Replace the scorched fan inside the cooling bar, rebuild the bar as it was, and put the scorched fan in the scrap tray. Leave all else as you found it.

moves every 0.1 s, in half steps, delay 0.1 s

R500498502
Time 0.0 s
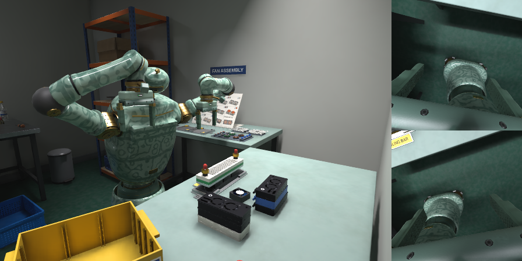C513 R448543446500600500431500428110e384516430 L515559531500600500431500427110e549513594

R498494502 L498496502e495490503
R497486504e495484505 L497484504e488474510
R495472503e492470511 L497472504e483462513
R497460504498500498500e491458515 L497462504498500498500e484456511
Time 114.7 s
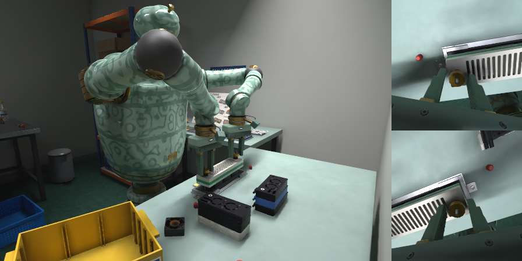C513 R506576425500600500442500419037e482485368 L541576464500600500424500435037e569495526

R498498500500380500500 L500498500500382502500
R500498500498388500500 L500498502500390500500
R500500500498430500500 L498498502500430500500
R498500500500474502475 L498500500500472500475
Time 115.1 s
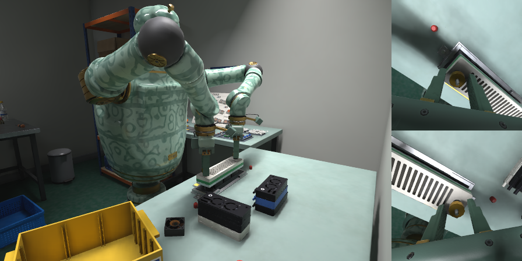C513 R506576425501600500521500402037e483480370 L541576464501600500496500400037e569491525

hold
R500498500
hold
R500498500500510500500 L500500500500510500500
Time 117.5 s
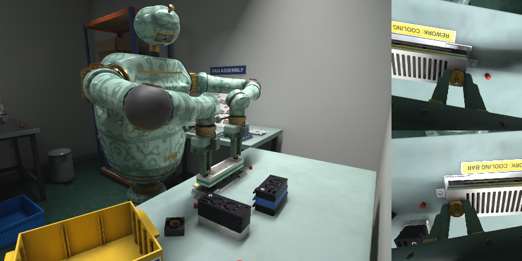C513 R506576425500600501568499574024e475515360 L541577464500600500583500556023e569512531

R498498502500620500500 L500498500498620498500
R498498502500620502500 L500498500500620498500
R498498502500620502500 L500498502500620498500
R498498502500612502500 L500498502498612498500
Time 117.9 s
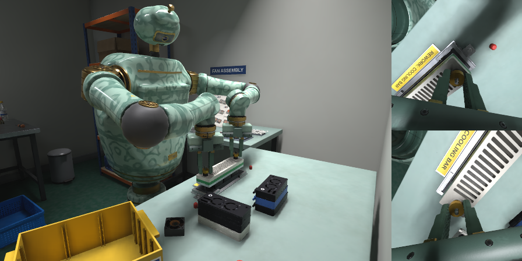C513 R506577424500600500600500494023e473524361 L541577464499600500596501471023e568517532

R500498502500570500500 L500498500498572498500
R500498502502526500500 L500498500
hold
hold
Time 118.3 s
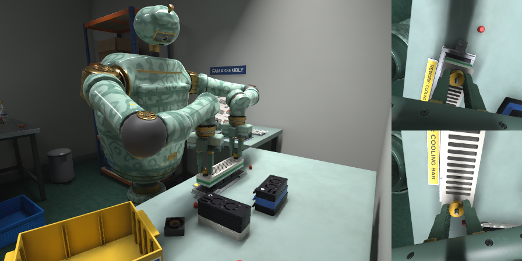C513 R506577424500600500593500463023e473527362 L541577464499600500582501442023e568519532

hold
hold
R500498502500500500514 L500498500500500498514
hold
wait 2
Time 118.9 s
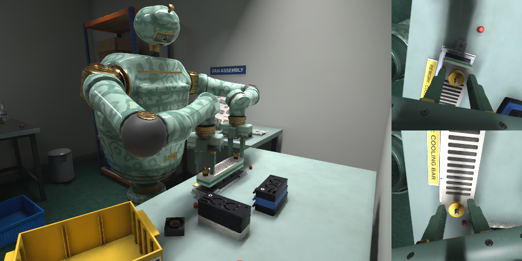C513 R506576425500600500593500463037e473527362 L541576464500600501582500442037e568518531

R498500500500472500500 L498500502498474500500
R498500500500426500500 L498500502500426502500
R498498500500392500500 L500498500500394502500
R500498500500382500500 L500498500500382502500
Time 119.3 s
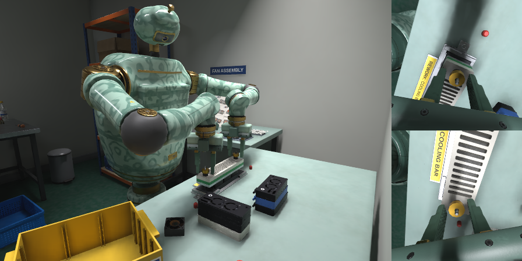C513 R506576425500600500600500498037e474522361 L541577465500600500597500474037e569516532

R500498500500382500500 L498500500500380502500
R500498502500380498500 L498500502500380502500
R498500502500380498500 L500498502502380502500
R498500500500380500500 L500498500502382502500
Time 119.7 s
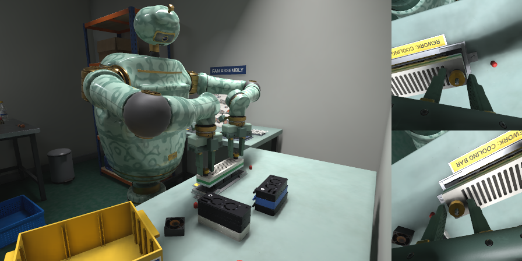C513 R506576425500600500573500569037e476515360 L541577464500600500587500549037e569513531

R500498500500380500500 L500500500502380500500
R500498500500380500500 L500500500500380500500
R500498500500382500500 L498498500500380500500
R500498500500382500500 L498498500500380502500
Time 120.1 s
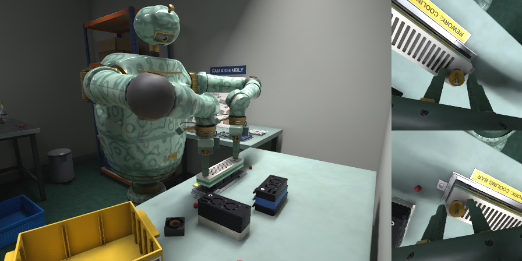C513 R506577425500600500481500598037e478505361 L541577464500600500506500600037e570507530

R500500500500380500500 L498498502502380502500
R498500500500380500500 L500498502502380502500
R498498500500382500500 L500500500500382502500
R498498502500380500500 L500500500500380502500
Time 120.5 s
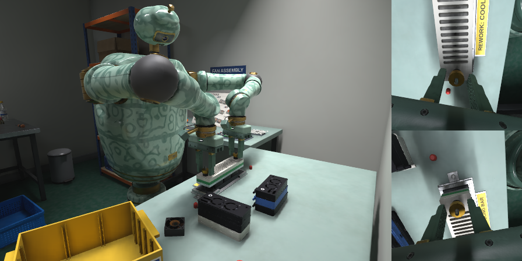C513 R506577425500600500418500557037e479499363 L541576464500600500434500575037e570503529

R500500502500380500500 L500498500502380502500
R500500500500380500500 L500498500502380502500
R500498500500380500500 L498498500502380500500
R500498500500382500500 L498500502500380500500e498486491
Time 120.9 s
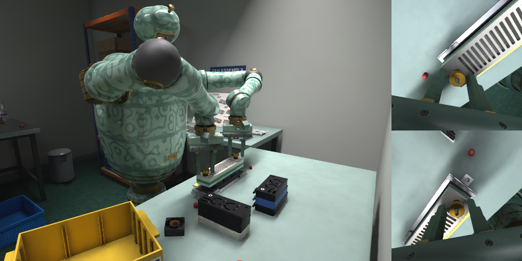C513 R506577425500600500408500461037e481490366 L541577464500600500401500485037e570498527

R500498500500380500500 L498500502500380502500
R500498502500380500500 L500498502500380502500
R500498502500382500500 L500498500502380502500
R498500500500380500500 L500500500502380502500
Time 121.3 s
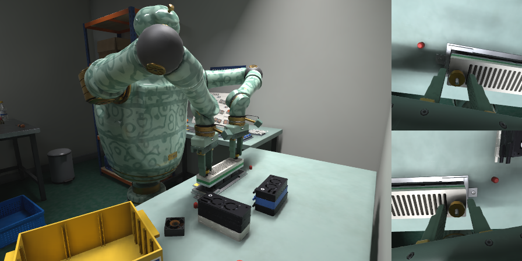C513 R506576425500600501472501404037e482483369 L541577464500600500450500413037e569494526

R500500500500406500500 L500500500500408500500
R500498500498454500500 L500498500500456500500
R500498500498488500475 L498498500500488500475
hold
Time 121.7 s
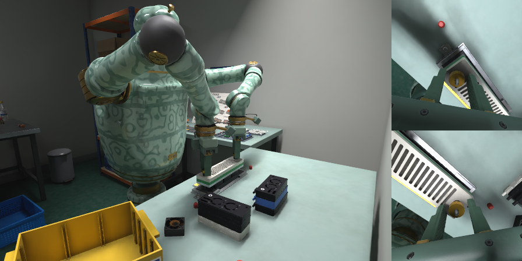C513 R506576425500600500525500403036e483480371 L541577464500600500501500400037e569491525

hold
R500500500
R500500500500526500500 L500498500500526500500
R500500500500570500500 L500498500500570500500
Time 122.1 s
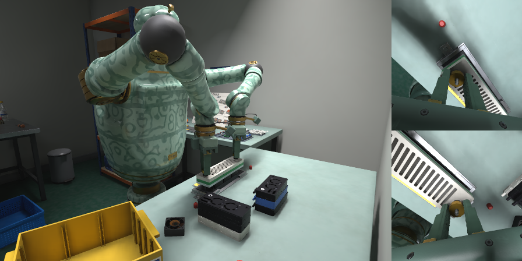C513 R506576425500600500523500403024e483481370 L541577464500600500499500400024e569492525

R498500500502604500500 L500498500500602498500
R498500500502614500500 L500498502498614498500
R498500500500614500500 L500498502498616498500
R498500500500614500500 L500498502500614498500
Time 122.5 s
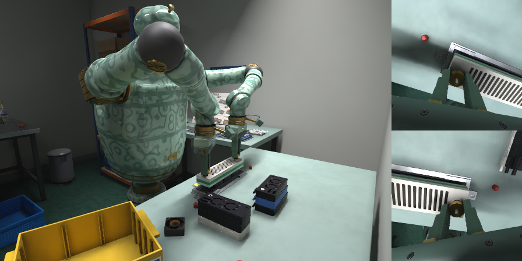C513 R506576425500600500452500412024e482486367 L541577464500600500432500427024e569496527

R498500500500614500500 L500498502500614498500
R498500500500614500500 L500498500500614498500
R498500500500616500500 L500498500500614498500
R500500500500614500500 L500498500498614498500
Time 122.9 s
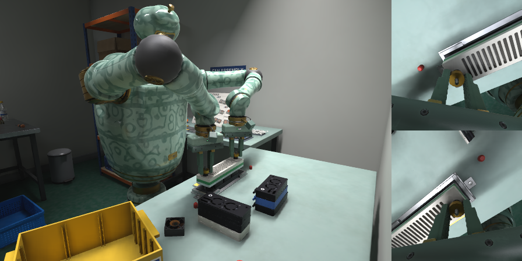C513 R506576425500600500405500468024e481491365 L541577464500600500400500492024e570499527

R500500500500614498500 L500498502498616498500
R500500500500614498500 L500498502498614498500
R500500500502614500500 L500498500498614498500
R498500500500614500500 L500498500498614498500
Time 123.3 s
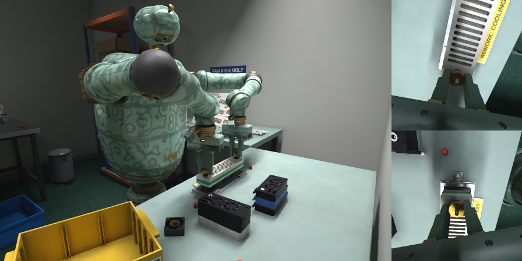C513 R506576425500600500413500550024e480498363 L541577464500600500428500569023e570503529

R498500500500614500500 L500498500498614498500
R500500500500614500500 L500498500498614498500e498526508
R500500500500614500500 L500498500498614498500
R500500500500616500500 L500498500498616498500
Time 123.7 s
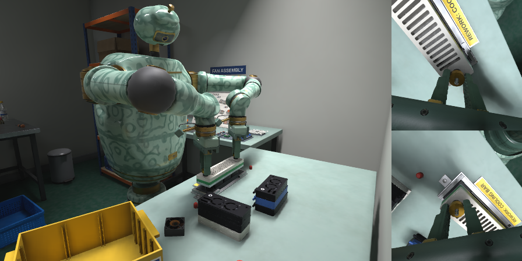C513 R506577425500600500479500598024e478506361 L541577464500600500503500600023e569508530

R500500500500618500500 L498498500498616498500
R498500500500618500500 L498498500498616498500
R498500500500616500500 L498498500498616498500
R498500502500616500500 L500498500498618498500
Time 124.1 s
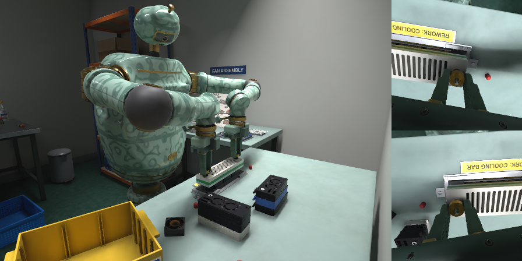C513 R506576425500600500567500574024e475516360 L541577464500600500583500556023e569513531

R498500500500618500500 L500498500498618498500
R500500502500616500500 L500498500498618498500
R500500502500590500500e493526503 L500498502500594498500
R500500502500544500500 L500500502500548500500
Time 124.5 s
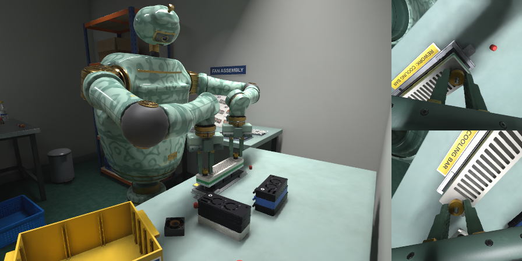C513 R506576424500600500600500508024e474523361 L541577464500600500599500485025e568516532

hold
hold
hold
hold
R502500500500532500500 L500500500500528500500
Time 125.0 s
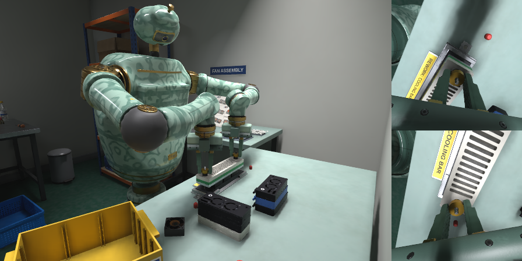C513 R506576425500600500599500490024e473524361 L541577464500600500594500465023e568517532

R502500500500556500500 L500500500500552498500
R502500500500544500500 L500500500500542498500
hold
hold
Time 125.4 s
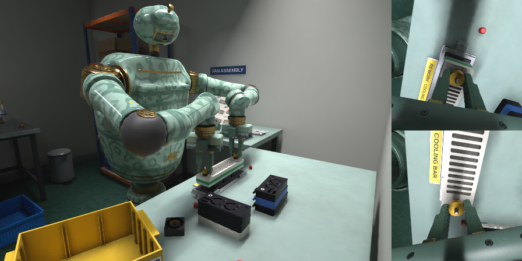C513 R506576425500600500593500464025e473526362 L541577464500600500583500444023e568519532

hold
L500500500500534500500
L500500500500558500500
L500500500500544500500
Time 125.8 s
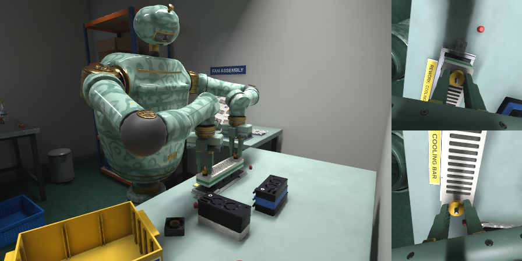C513 R506576425500600500593500464025e473527362 L541577464500600500574500433023e568520532

L500500500500520500500
hold
hold
hold
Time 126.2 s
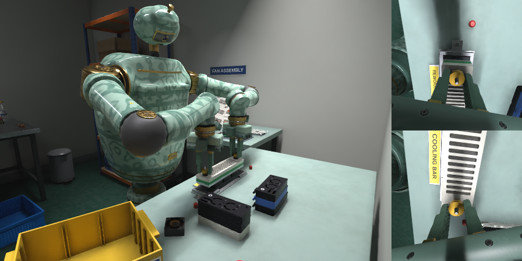C513 R506576425500600500593500464025e473527362 L541577464499600500565501424023e568520532

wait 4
L500502500498502498513
hold
L500500500500502500500
hold
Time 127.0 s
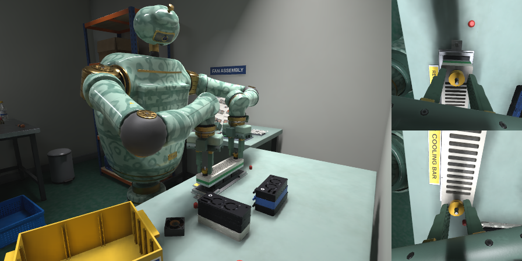C513 R506576425500600500593500464025e473527362 L541577464500600500564500423036e568520532

L500500500500474500500
L500500500500428502500
L500500500500396502500
L500498502500384502500
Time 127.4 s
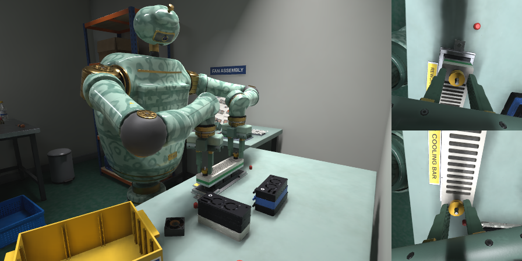C513 R506576425500600500593500464025e473527362 L541577464500600500580500440036e568519532

L500498502500382502500
L500500500502382502500
L500500500502382502500
L500500500500384500500
